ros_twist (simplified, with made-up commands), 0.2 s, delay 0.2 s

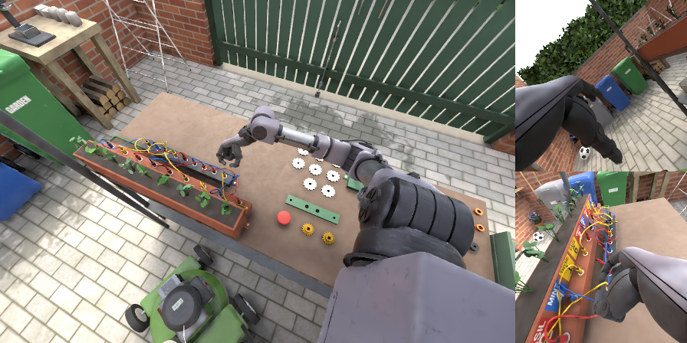R 467 -356 140, -13 69 -72, 95 -12 -28, 6, tips 15 32 108, 22 61 110, 5 43 75, -11 40 67, -27 38 59. L 416 322 138, 55 1 -83, -82 16 -54, 96, tips 15 12 123, 26 -105 124, 5 -106 125, -16 -106 122, -40 -102 103. Base. Head -63 60. Camera 190 -59 782, 23 -44 -87, -89 -45 0

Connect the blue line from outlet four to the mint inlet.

right_twist: {linear: {x: 0.030, y: -0.192, z: 0.028}, angular: {x: -0.34, y: -0.05, z: 0.04}}
right_gripper: {position: 0.023}
right_thumb: {thumb_x: 0.000, thumb_y: -0.033, thumb_z: -0.002}
right_index: {index_x: 0.004, index_y: 0.033, index_z: 0.000}
right_middle: {middle_x: 0.000, middle_y: 0.000, middle_z: 0.000}
right_ring: {ring_x: 0.000, ring_y: 0.000, ring_z: 0.000}
right_little: {little_x: 0.000, little_y: 0.000, little_z: 0.000}
left_twist: {linear: {x: 0.000, y: 0.000, z: 0.000}, angular: {x: 0.00, y: 0.00, z: 0.00}}
left_gripper: {position: 0.096}
left_thumb: {thumb_x: 0.000, thumb_y: 0.000, thumb_z: 0.000}
left_index: {index_x: 0.000, index_y: 0.000, index_z: 0.000}
left_middle: {middle_x: 0.000, middle_y: 0.000, middle_z: 0.000}
left_ring: {ring_x: 0.000, ring_y: 0.000, ring_z: 0.000}
left_little: {little_x: 0.000, little_y: 0.000, little_z: 0.000}
cmd_vel: {linear: {x: 0.000, y: 0.000}, angular: {z: 0.00}}
head: {pan: 0.00, tilt: 0.00}
